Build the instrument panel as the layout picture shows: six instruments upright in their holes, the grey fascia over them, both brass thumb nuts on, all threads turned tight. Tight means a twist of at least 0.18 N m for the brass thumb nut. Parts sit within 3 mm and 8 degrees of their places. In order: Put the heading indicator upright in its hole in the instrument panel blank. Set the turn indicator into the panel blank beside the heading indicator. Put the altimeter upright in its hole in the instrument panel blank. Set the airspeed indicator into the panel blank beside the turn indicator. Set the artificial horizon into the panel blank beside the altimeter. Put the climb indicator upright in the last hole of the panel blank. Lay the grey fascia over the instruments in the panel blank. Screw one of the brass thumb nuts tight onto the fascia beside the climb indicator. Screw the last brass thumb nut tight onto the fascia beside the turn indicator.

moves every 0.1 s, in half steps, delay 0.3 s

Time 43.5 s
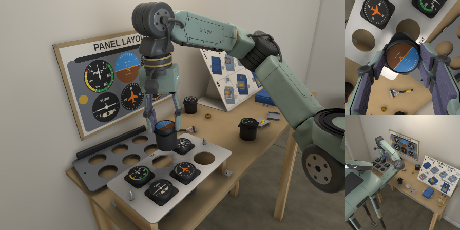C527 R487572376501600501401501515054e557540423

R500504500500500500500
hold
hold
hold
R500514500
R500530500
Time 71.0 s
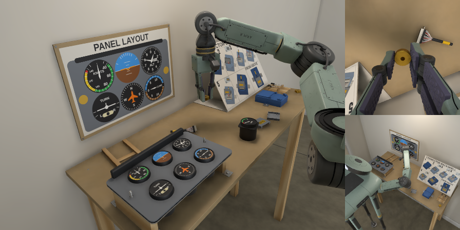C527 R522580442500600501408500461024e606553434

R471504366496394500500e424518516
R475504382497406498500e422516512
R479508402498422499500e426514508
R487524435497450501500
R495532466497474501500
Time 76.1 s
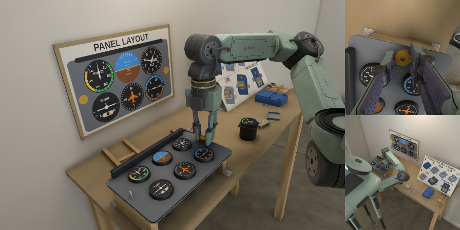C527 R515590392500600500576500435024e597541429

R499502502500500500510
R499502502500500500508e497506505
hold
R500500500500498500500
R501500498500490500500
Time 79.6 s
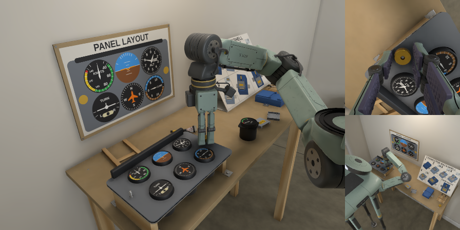C527 R515589392500600500529500404032e586560439

R500500500500502500487
hold
hold
hold
hold
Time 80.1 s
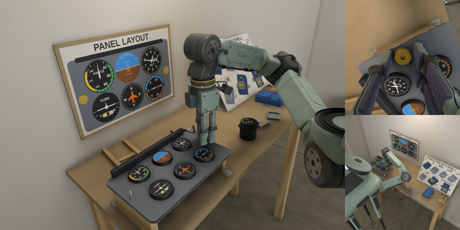C527 R515589392500600500534500406032e585560439

hold
R500500500500508500493
R502500501500550500500
R502500501500594500500e540446478
R502500501500618500500
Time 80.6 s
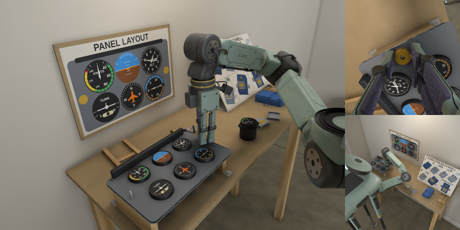C527 R515589392500600500533500406024e586559439

R502500501500624500500e531448473
R500500500500624500500e512478489
R501500498500624500500e502494497
R501500498500622500500e501498498
R501500498500620500500e501498498
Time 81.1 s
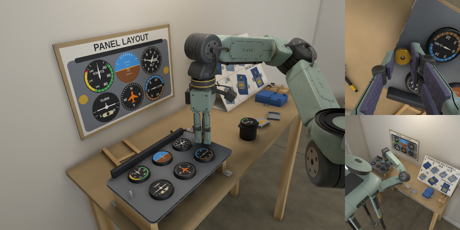C527 R515589392500600500457500410024e593548434

R501500498501624498500e501496498
R501500498500624500500e499496497
R501500498500624500500e500500500
R499500497500622500500e497502501
R498502499500622500500e497502501
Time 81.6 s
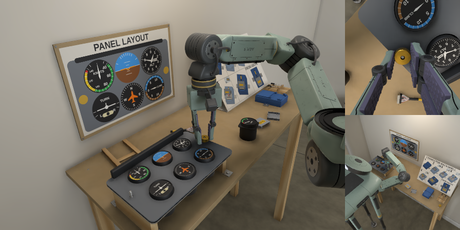C527 R515589392500600500400500499024e594547433

R498502499500620500500e499500502
R498502499500622500500e500498500
R498502499500624500500e501498498
R498502499500624500500e501498498
R498502499500624500500e501498498
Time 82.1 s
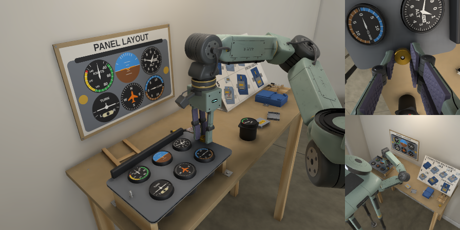C527 R515589392500600500465500594024e594547433

R498502499500624500500e500498500
R497502501500624500500e498504503
R497502501500622500500e495508504
R497502501500620500500e495508504
R499502502502622501500e496506502
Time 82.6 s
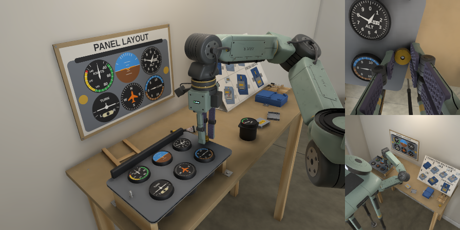C527 R515589392500600500561500579024e594546433

R499502502502624501500e507486493
R499502502500626500500e510480488
R499502502500616500500e516468479
R499502502500574500500
hold
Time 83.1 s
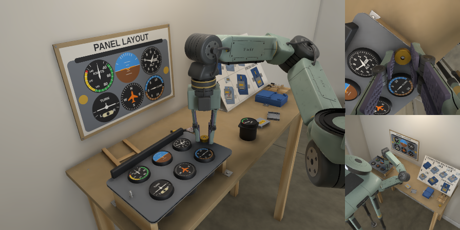C527 R515589392500600500598500481024e594547433

hold
hold
R500502500500500500510
R500502500500500500508
hold
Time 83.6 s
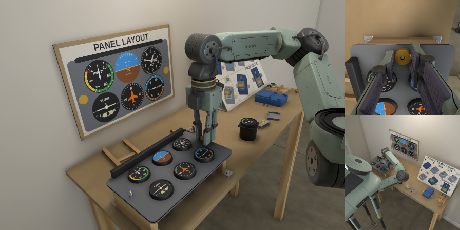C527 R515589392500600500573500431024e596542430

hold
R500498500500472500500
R500498500500426500500e474548531
R500500500500392500500
R499502502500378500500
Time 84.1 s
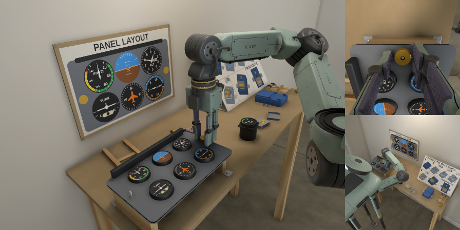C527 R515590392500600500577500437032e596543430

R500502500500378500500e465556525
R498500499500376500500e478528512
R499500497500376500500e492506502
R501500498500378500500e498498499
R500500500500376500500e501498498
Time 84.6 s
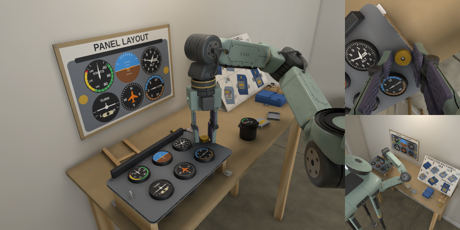C527 R515590392500600500593500537032e588557438

R500500500500376500500e503496499
R500500500500378500500e504494498
R502500501500378500500e504494498
R502500501500376500500e498508503
R500500500500378500500e495510504
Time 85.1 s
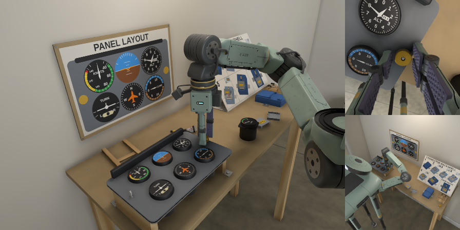C527 R515590392500600500508500600032e588556438

R500500500500378500500e497504501
R500500500500378500500e503498499
R500500500500378500500e506494499
R500500500500378500500e504494498
R500500500500378500500e503498499
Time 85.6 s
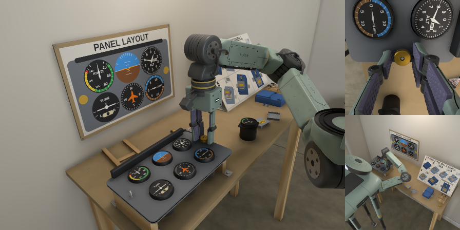C527 R515590392500600500420500560032e587558438

R500500500498378499500e500500500
R500500500498378499500e497502501
R500500500500378500500e500500500
R500500500500378500500e500500500
R500500500500376500500e499502502
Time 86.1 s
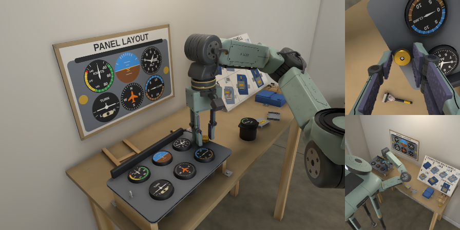C527 R515590392500600500417500444032e588557438

R499500502500376500500e489518507
R499500502500380500500e489518507
R500500500500402500500e490516505
R500500500500452500500
R500500500500486500500
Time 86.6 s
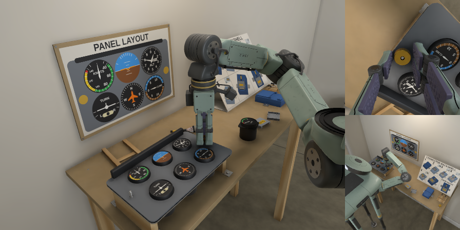C527 R515590392500600500502500400032e587558438

hold
hold
R500500500500500500487
hold
hold
hold
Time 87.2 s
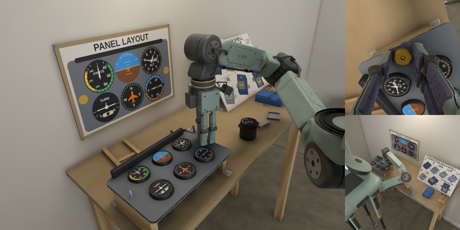C527 R515590392500600500534500406032e585561439

hold
R500500500500500500492
R500500500500528500500
R500500500500574500504
R502500501500608500500e543434473
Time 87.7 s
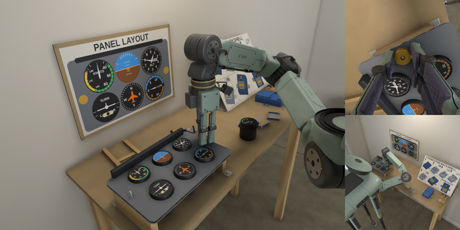C527 R515590392500600500534500406024e585561439

R502500501500620500500
R500500500501622498500e527452477
R501500498501624498500e506482490
R501500498500622500500e500502500
R501500498500622500500e499504502
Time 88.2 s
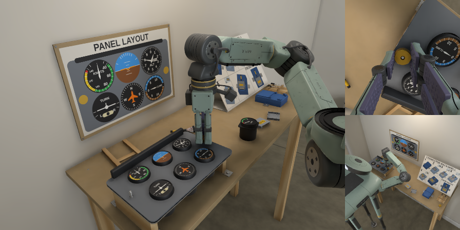C527 R515590392500600500468499405024e593550435

R501500498500622500500e500500500
R501500498500624500500e501498498
R501500498500622500500e501498498
R499500497500622500500e499496497
R498500499500620500500e498496499
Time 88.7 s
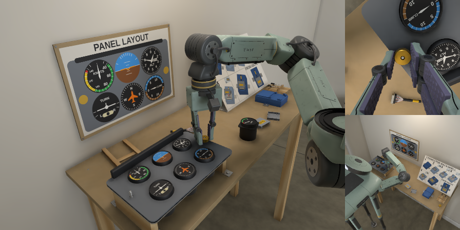C527 R515590392500600500401500489024e594548433

R498502499500622500500e498498499
R498502499500622500500e497502501
R498502499500622500500e497504501
R498502499500622500500e497502501
R498502499500624500500e500498500
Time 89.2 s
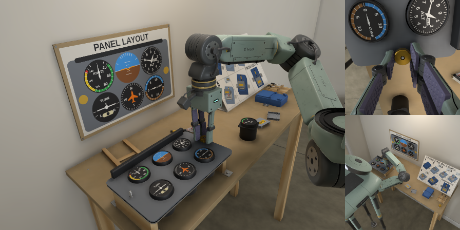C527 R515590392500600500456500590024e594547433

R498502499500622500500e495506504
R498502499500624500500e495508504
R498502499500620500500e497502501
R499502502500622500500e500500500
R499502502500626500500e500500500
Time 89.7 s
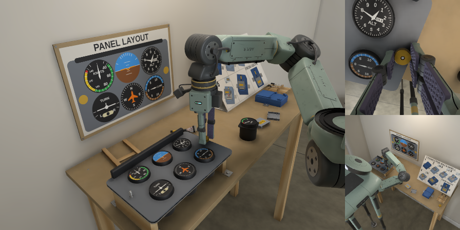C527 R515590392500600500553500585024e594547433

R499502502500626500500e500500500
R500502500500624500500e510480488
R500502500500624500500e512474484
R500502500500598500500e510476485
R500502500500548500500
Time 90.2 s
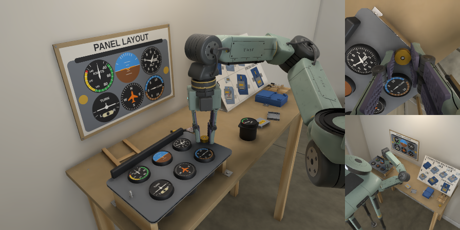C527 R515590392500600500598500480024e594546433

hold
hold
R500502500500500500510
R500502500500500500508
hold
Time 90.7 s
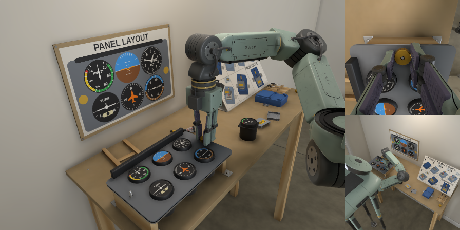C527 R515590392500600500573500431024e596543431

hold
R500498500500490500500
R500498500500450500500
R500500500500406500500e464560534
R498502499500382500500
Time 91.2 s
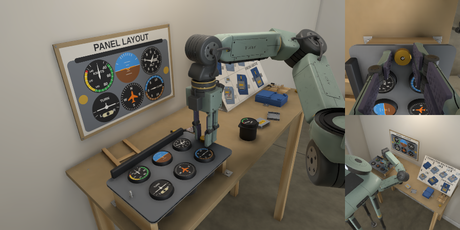C527 R515590392500600500573500432032e596543431

R497502501500378500500
R500500500500378500500e477534514
R500500500501378498500e492506502
R501500498502380501500e502494497
R501500498500376500500e504494498
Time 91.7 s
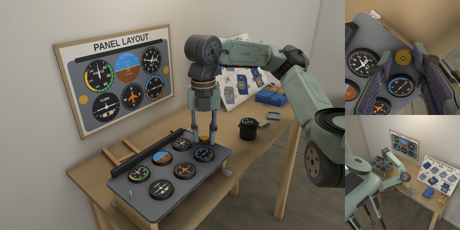C527 R515590392500600500600501504032e588557438

R500500500500378500500e504494498
R500500500500378500500e504494498
R500500500500378500500e496506502
R500500500500376500500e495510504
R500500500500378500500e499504502
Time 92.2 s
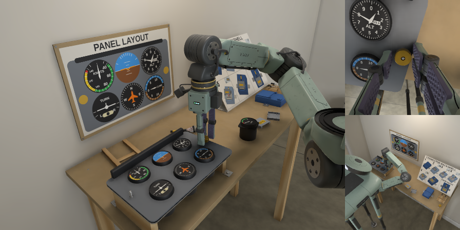C527 R515590392500600500530500595032e588556438

R502500501500378500500e501498498
R502500501500378500500e504494498
R500500500498376499500e504494498
R500500500500376500500e501496498
R500500500500376500500e500500500
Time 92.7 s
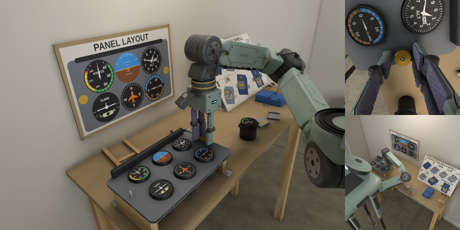C527 R515590392500600500436499577032e587557438

R500500500500378500500e500502500
R500500500500376500500e497504501
R500500500500376500500e497504501
R500500500500376500500e500500500
R500500500500376500500e500498500
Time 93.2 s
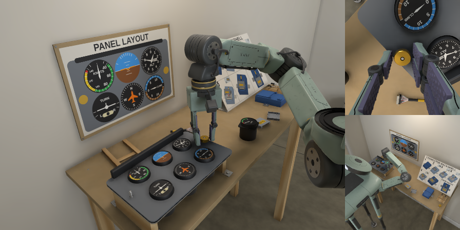C527 R515590392500600500406500465032e588557438

R499500502500378500500e493506503
R499500502500376500500e493508503
R500500500500384500500e484522507
R500500500500428500500
hold
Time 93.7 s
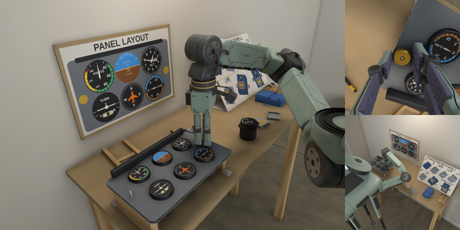C527 R515590392500600500491500400032e587559439

R500500500
hold
hold
hold
R500500500500500500487
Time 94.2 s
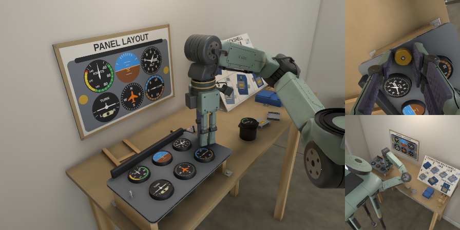C527 R515590392500600500534500406032e585562440

hold
hold
hold
hold
hold
R500500500500500500493
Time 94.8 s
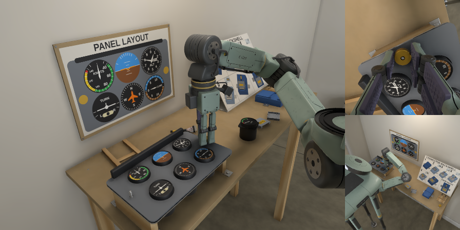C527 R515590392500600500534500406025e585562440

hold
R500500500500526500504
R500500500500574500500
R500500500500610500500e543432473
R500500500500622500500
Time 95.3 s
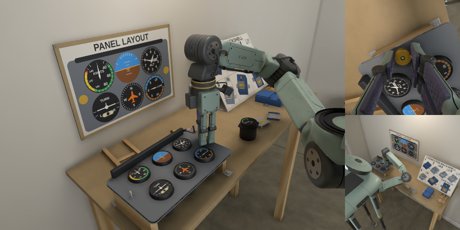C527 R515590392500600500528500404024e585561439

R500500500500624500500e529448473
R501500498501620498500e509480489
R501500498501620498500e501496498
R501500498500622500500e501498498
R501500498500624500500e501496498
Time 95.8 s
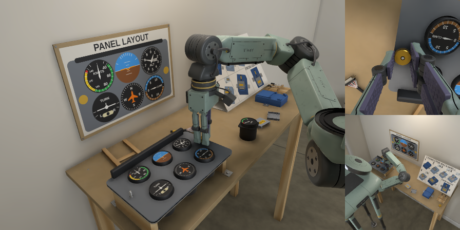C527 R515590392500600500429500429024e594548433

R501500498500620500500e501496498
R499500497500620500500e500498500
R499500497500622500500e497502501
R499500497500624500500e497504501
R498500499500624500500e497502501
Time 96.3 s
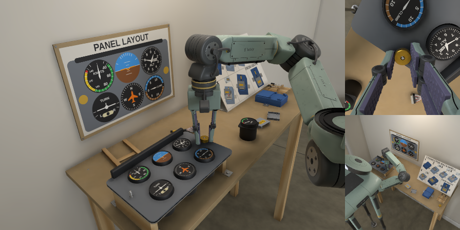C527 R515590392500600500405500532024e594547433

R498500499500624500500e497500501
R498500499500624500500e494508506
R498500499500624500500e494508506
R498500499500622500500e496504502
R498500499500620500500e498498499
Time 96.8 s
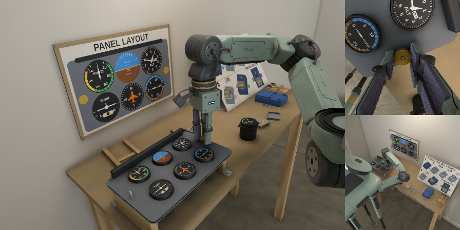C527 R515590392500600500487500599024e594547433

R498500499500622500500e499498497
R498500499500624500500e498498499
R499500502500624500500e497502501
R499500502500622500500e497502501
R499502502500624500500e497502501
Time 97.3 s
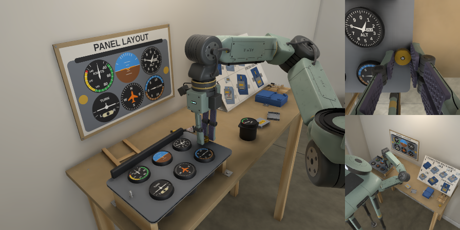C527 R515590392500600500577500564024e594547433

R500500500500622500500e506484490
R500502500501624498500e516466479
R500502500501596498500e507480488
R500500500500550500500
R500500500500512500500
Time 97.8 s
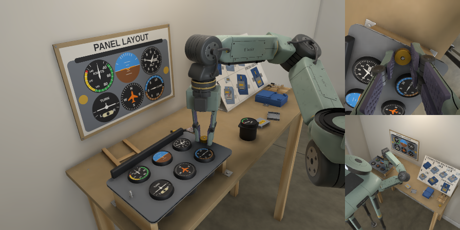C527 R515590392500600500591500459024e594546433

hold
hold
R500500500500500500510
R500500500500500500508
hold
hold
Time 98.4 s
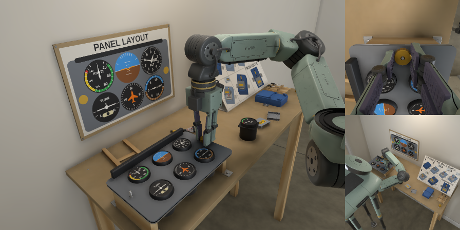C527 R515590392500600500573500431024e595544431

hold
hold
R500500500500474500500
R500500500500428500500e476548527
R500502500500396500500
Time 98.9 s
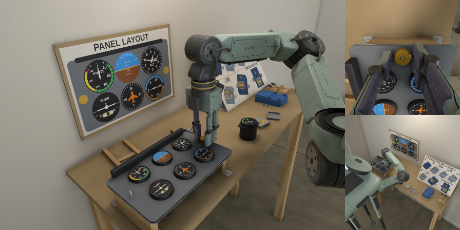C527 R515590392500600500573500431032e595544431

R500502500500382500500
R500500500500378500500e472540518
R498500499500382500500e491508504
R500500500500382500500e501496498
R501500498500384500500e497502501
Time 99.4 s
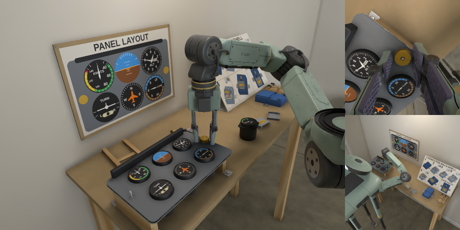C527 R515590392500600500599501512032e588557438

R500500500500380500500e496506502
R500500500500378500500e498500499
R500500500500380500500e502494497
R501500498500384500500e504492498
R500500500500382500500e500500500
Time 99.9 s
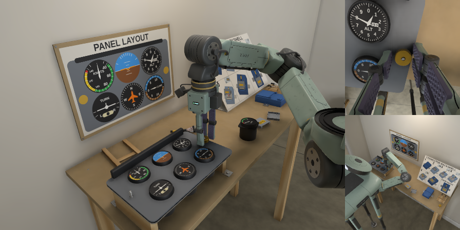C527 R515590392500600500545500589032e588557438

R502500501500382500500e499504502
R502500501500408500500e504496498
R500500500500454500500
hold
hold
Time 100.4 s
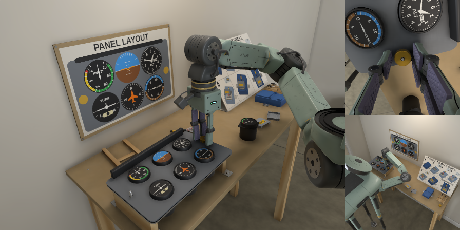C527 R515590392500600500444500583032e588557438

hold
R500500500500500500487
hold
hold
hold
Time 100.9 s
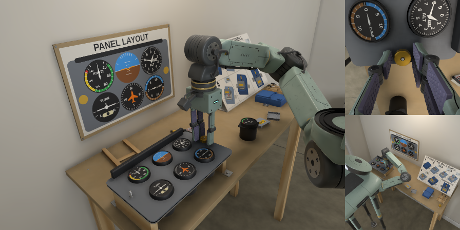C527 R515590392500600500434500576031e588556438

hold
R500500500500500500492
R500500500500526500500
R500500500500572500500
R500500500500606500504e530448474
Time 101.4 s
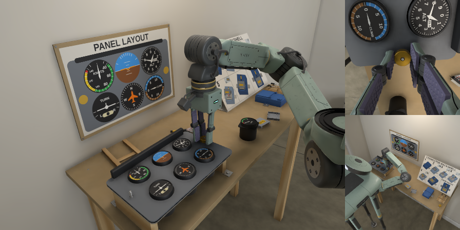C527 R515590392500600500434500575024e588556438

R500500500500618500500e518466483
R501500498500618500500e508482491
R501500498500618500500e503492495
R499500497500616500500e498500499
R498500499500616500500e494504501
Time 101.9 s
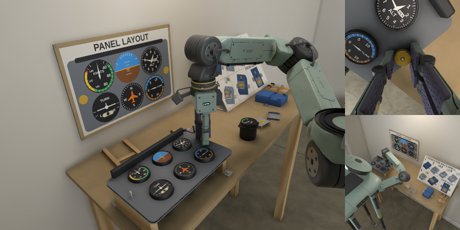C527 R515590392500600500506500600024e593549434

R498500499500618500500e496502502
R498500499500618500500e497502501
R498500499500618500500e497500501
R498500499500620500500e499496497
R498500499500596500500e504486493
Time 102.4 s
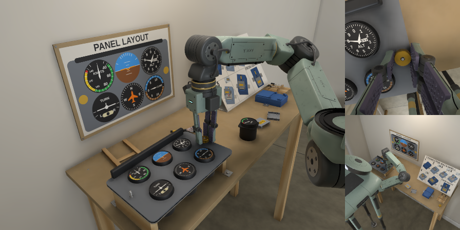C527 R515590392500600500594500533024e593548434

R499500497500546500500
R498498499500514500500
hold
hold
R498498499500548500500e500500500
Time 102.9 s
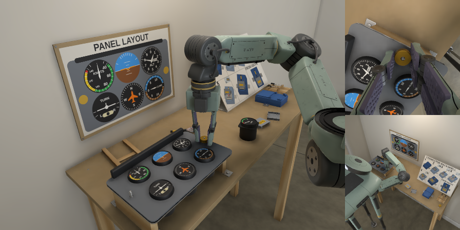C527 R515590392500600501596500471024e594546433

R500498500500588500500e510482488
R498500499500572500500
R498500499500530500500
hold
hold
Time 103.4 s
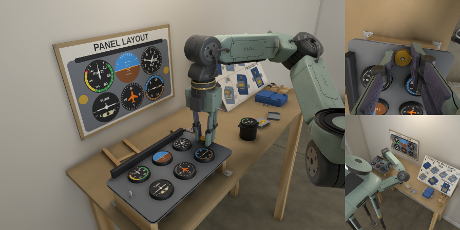C527 R515590392500600500578500438025e595545432

R498500499499500502513
hold
hold
hold
R502496501
